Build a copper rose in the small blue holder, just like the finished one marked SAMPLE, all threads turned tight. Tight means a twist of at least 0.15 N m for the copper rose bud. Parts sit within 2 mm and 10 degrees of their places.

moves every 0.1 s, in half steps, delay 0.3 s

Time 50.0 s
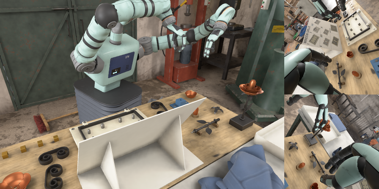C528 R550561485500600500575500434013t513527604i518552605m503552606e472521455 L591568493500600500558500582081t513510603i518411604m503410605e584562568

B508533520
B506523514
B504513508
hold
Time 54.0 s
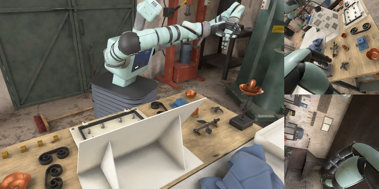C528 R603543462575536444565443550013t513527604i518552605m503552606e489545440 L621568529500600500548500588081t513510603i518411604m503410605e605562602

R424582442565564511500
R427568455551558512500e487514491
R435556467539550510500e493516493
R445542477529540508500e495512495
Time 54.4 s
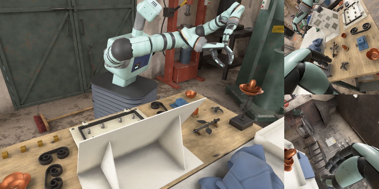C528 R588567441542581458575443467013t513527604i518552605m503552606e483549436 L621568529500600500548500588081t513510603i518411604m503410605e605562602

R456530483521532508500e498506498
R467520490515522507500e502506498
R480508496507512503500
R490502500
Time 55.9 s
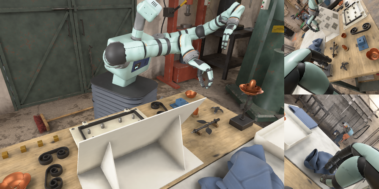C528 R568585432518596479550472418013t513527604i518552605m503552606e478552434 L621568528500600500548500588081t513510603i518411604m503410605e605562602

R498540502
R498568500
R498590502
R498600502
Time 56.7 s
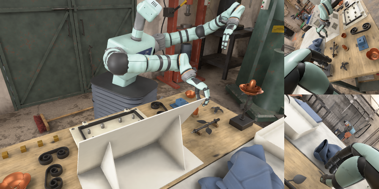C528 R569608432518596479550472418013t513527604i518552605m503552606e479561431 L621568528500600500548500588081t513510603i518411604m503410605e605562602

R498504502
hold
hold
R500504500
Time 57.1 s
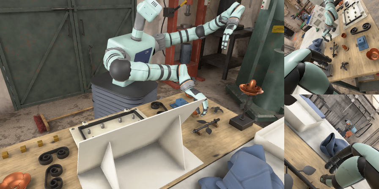C528 R569618432517596478550473418013t513527604i518552605m503552606e481567430 L621568528500600500548500588081t513510603i518411604m503410605e605562602

R500516498
R500530498500500498500e508512500
R503540496
R505544495
R505544495
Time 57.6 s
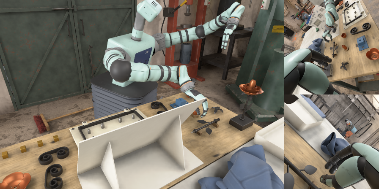C528 R569620432517596478550473418013t513527604i518552605m503552606e482568430 L621568529500600500548500588081t513510603i518411604m503410605e605562602

R503538494
R503530496
R503520496
R500512498
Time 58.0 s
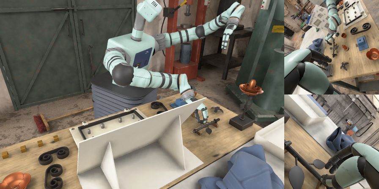C528 R570630430518596479550473418013t513527604i518552605m503552606e484573430 L621568528500600500548500588081t513510603i518411604m503410605e605562602

hold
hold
hold
Rt500505500i500495500m500494499
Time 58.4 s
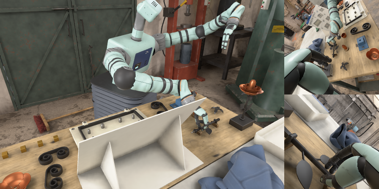C528 R571636429518596479550472418013t513527604i518552605m503552606e485576430 L621568528500600500548500588081t513510603i518411604m503410605e605562602

hold
Rt500505500i500495500m500494500
Rt500501500m500499500
Rt500506498i500496499m500498499
R500498502t501511496i499493497m500497498
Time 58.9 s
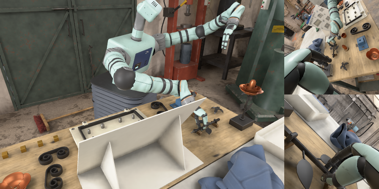C528 R571636429518596479550472418007t513529605i518548606m503548605e485576430 L621568528500600500548500588081t513510603i518411604m503410605e605562602

Rt501514494i499491496m500495497
Rt501513495
Rt501514496i500491497
hold
Rt502514495
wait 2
R500490502497500507500
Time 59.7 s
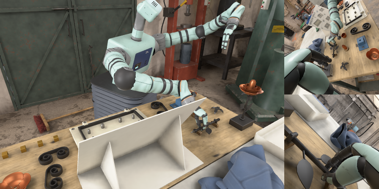C528 R571636429518596479550472418004t513531605i518547606m503547605e485577430 L621568528500600500548500588081t513510603i518411604m503410605e605562602

R501482504491500515500
R505474505486500522500
R509468508482500529500
R510464510479500535500e560474526
R514464511479500537500
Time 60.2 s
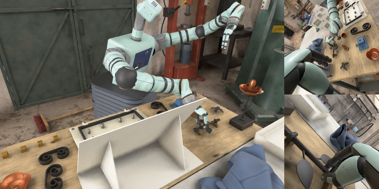C528 R571635429513596476551473419004t513531604i518547606m503547605e487576431 L621568528500600500548500588081t513510603i518411604m503410605e605562602

R516466513479500537500
R517468516476500538500
R520468514476500538500
R522470514477500536500
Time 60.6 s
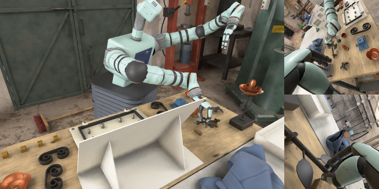C528 R573628430489591461558474423004t513531604i518547606m503547605e498570436 L621568529500600500548500588081t513510603i518411604m503410605e605561602

R523468517477500536500
R525468519479500537500
R525466519479500537500
R525462519477500536500
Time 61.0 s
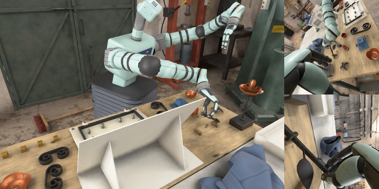C528 R577622433465576446565478427004t513531604i518547606m503547605e512568445 L621568529500600500548500588081t513510603i518411604m503410605e605562602

R525462519477498536500
R526462521477496534500
R522466525480492531500
R515470529481486525500
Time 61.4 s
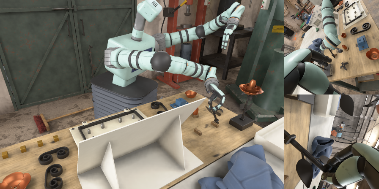C528 R583614436445552435570486430003t513531604i518547606m503547605e524567457 L621568529500600500548500588081t513510603i518411604m503410605e605561602

R507474536485476515500t500512496i498490496
R502476541488466508500
R498478542491460504500
R495478544491458502500
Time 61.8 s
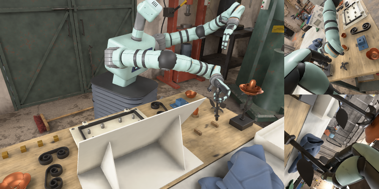C528 R588606441440527424577492436003t513532604i519547606m503547605e530569466 L621568529500600500548500588081t513510603i518411604m503410605e605561602

R495480544492458500500
R495482544494458501500
R495480544494458501500
R495478544492458500500
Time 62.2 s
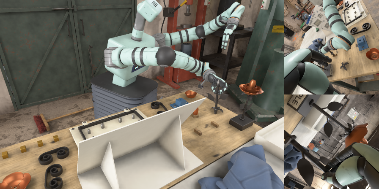C528 R590601451465517408592492463003t513531604i517547605m503547605e527563463 L621568529500600500548500588081t513510603i518411604m503410605e605561602

R497480544491460502500
R497484548493460503500e485476493
R497486556494458501500e490476500
R499490567494458501500e497482506
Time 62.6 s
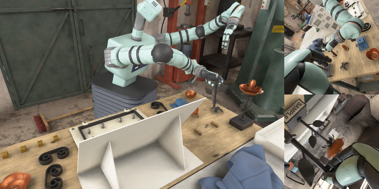C528 R591597460497511401600491496003t513531604i517547605m503547605e523559458 L621568529500600500548500588081t513510603i518411604m503410605e605562602

R502494576493460503500e504488511
R504496582493460503500e507486516
R506496587494460501500e511482525
R504496586494460501500e513482529
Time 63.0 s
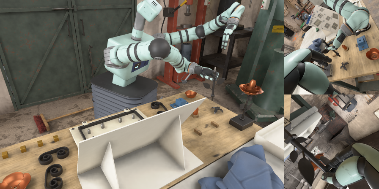C528 R592595474528506404596494528003t513531604i517547605m503547605e520553458 L621568529500600500548500588081t513510603i518411604m503410605e605562602

R502498582494462501500
R504498574494464501500
R503496556496472501500
R501496537498482502500
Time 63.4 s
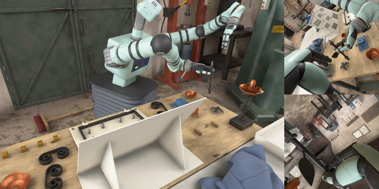C528 R594594493556501417583497556003t513531604i517547605m503547605e523550463 L621568529500600500548500588081t513510603i518411604m503410605e605562602

R498496520498490500500
hold
hold
hold
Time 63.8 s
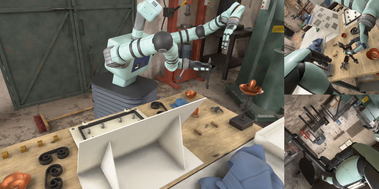C528 R595595506572499430570501572003t513531604i517547605m503547605e524548467 L621568529500600500548500588081t513510603i518411604m503410605e605562602

hold
hold
R496496497t499512495m501497499
hold
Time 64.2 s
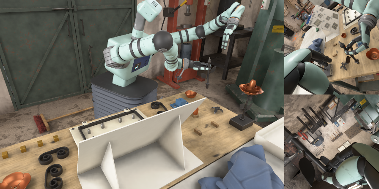C528 R595595507573498431569501573003t513531604i517547605m503547605e524548467 L621568529500600500548500588081t513510603i518411604m503410605e605562602

hold
hold
B498497500
B494487500
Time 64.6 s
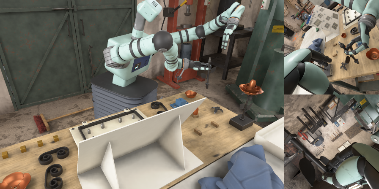C528 R595595507573498431569501573003t512532604i517546605m504547605e524548467 L621568529500600500548500588081t513510603i518411604m503410605e605562602

B488475500
R487494493 B483463501
B479454501
Rt501511496m500495498 B476450500
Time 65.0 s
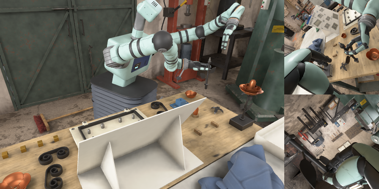C528 R594595506573499431569501573002t512532604i517546605m504547605e522548465 L620568528499600500548500588081t513510603i518411604m503410605e602562601

B475449500
B477452500
B481459500
B486469500
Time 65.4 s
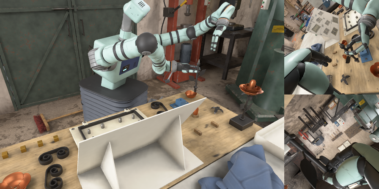C528 R574594494573498432569500573002t512532604i517546605m504547605e503548454 L599567516500600501548499588081t513510603i518411604m503410605e584561590

B491482500
hold
R506498509500500502500
hold
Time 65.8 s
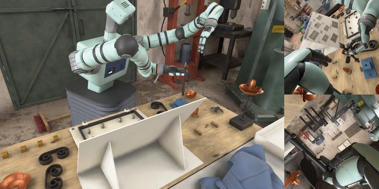C528 R557594484573498432568500573002t512532604i517546605m504547605e486548445 L582567506500600501547499588081t513510603i518411604m503410605e566562580

hold
hold
hold
hold
